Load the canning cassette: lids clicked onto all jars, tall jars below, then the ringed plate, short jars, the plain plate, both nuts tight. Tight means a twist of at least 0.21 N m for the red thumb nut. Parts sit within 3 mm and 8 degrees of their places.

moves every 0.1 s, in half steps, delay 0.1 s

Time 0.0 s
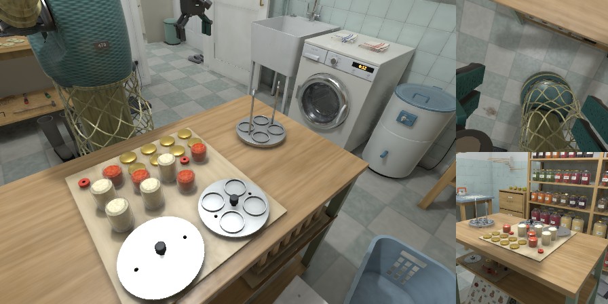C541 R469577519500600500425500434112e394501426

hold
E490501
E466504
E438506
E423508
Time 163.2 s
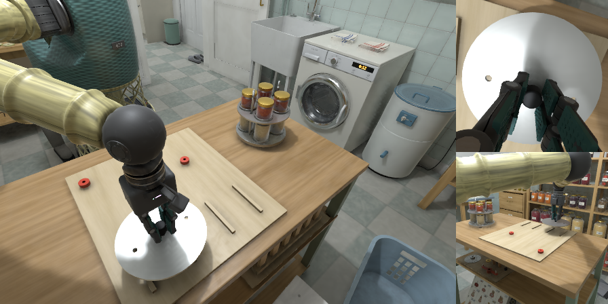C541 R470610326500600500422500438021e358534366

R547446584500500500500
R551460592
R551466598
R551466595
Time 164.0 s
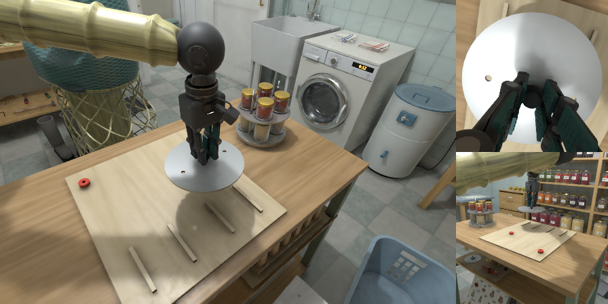C541 R492595366500600499421500439021e373523373

R549468594
R551470595
R551470595
R551468595500502500500
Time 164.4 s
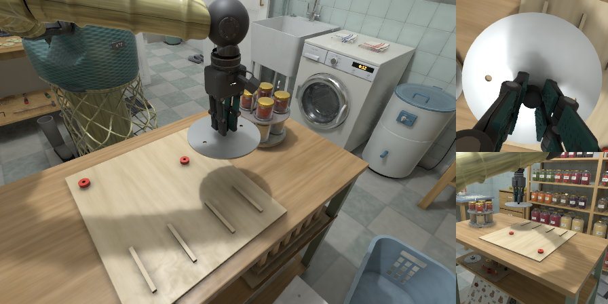C541 R503589386500600500421500439021e384518379

R551466595
R551468595
R551468595
R552468593501500498500
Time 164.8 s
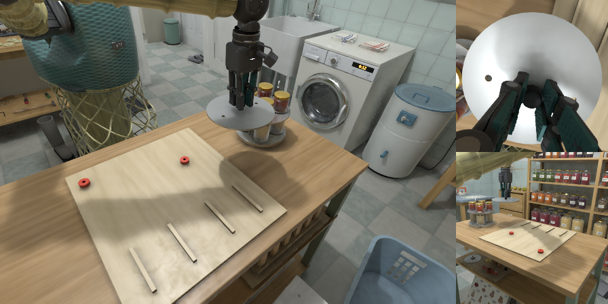C541 R515583406500600499420499439021e397513388

R552468593
R549470594
R551472595500502500500
R552474593
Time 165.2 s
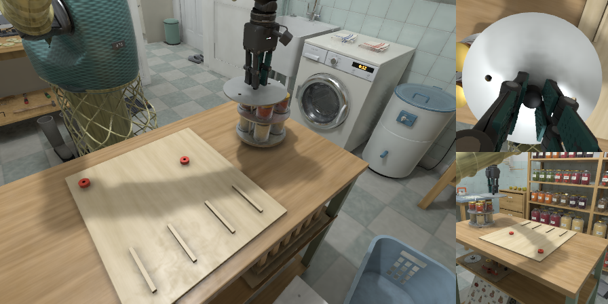C541 R526576427500600500420500440021e409510399

R551492592
R546512585
R531530557
R514536527
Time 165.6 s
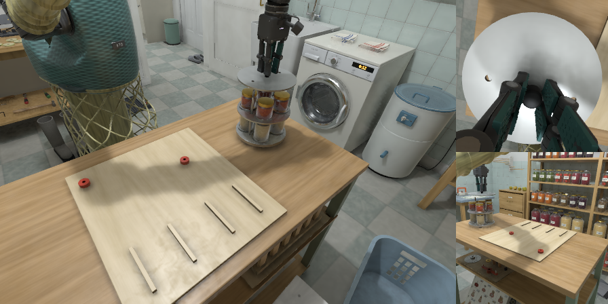C541 R536579444500600500420500440021e421512410

R502524507
hold
hold
hold
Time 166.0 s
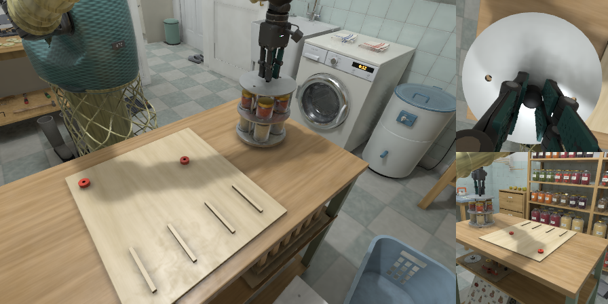C541 R536582445500600500420500440021e422513410

R500498500
R500502497
R500506500500502500500
R500508500
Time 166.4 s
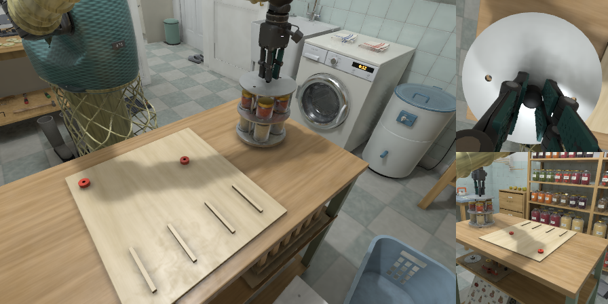C541 R536583445500600500420500441021e422514409

R499508502
R499508502
R500508500
R500506500
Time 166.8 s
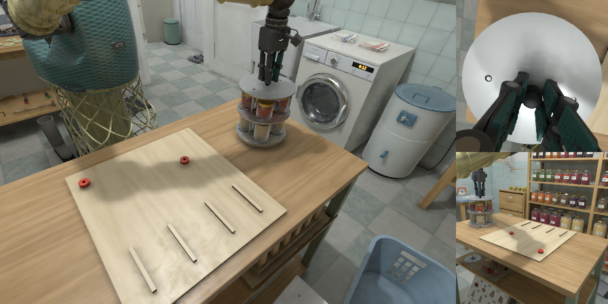C541 R536586445500600500419500441021e422515409

hold
hold
hold
R500508500
R500522500
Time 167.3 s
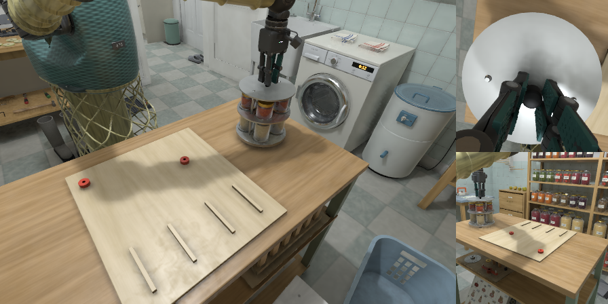C541 R536586445500600500419500441021e422516409

R500524500
R500516500
R500508500
hold
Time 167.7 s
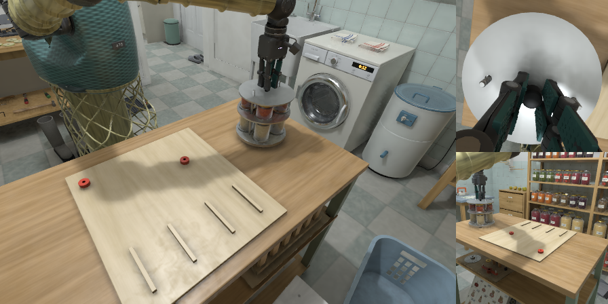C541 R536591445500600500420500441021e423517409

hold
R500478500
R496452499
R484424491
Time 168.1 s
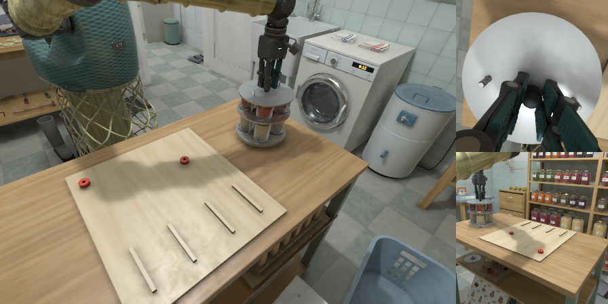C541 R537589445500600500420500441021e422516409

R467420480500500500519
R441454458499502502500
R424498447
R421536444
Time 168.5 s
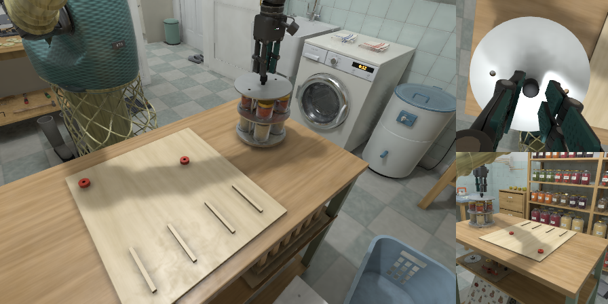C541 R527577439501600500419500441040e411510401

R424550447
R423554449
R423552449
R426552448
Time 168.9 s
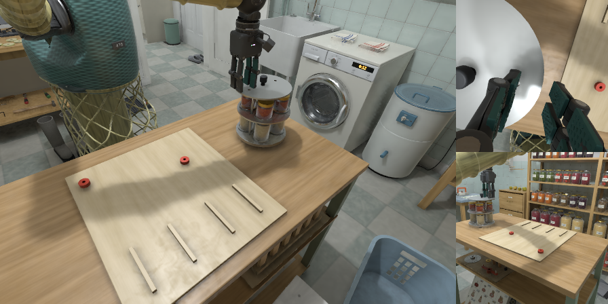C541 R511588427500600500419500441040e396513388

R426556448502502501500
R426558448
R425552450
R425550450
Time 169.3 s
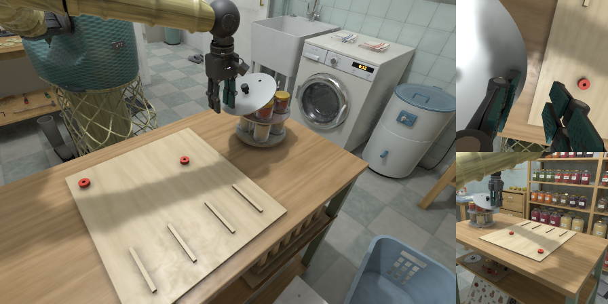C541 R494600416501600500419501442040e380518377

R426552451499502502500
R427556450
R432560451
R441570458
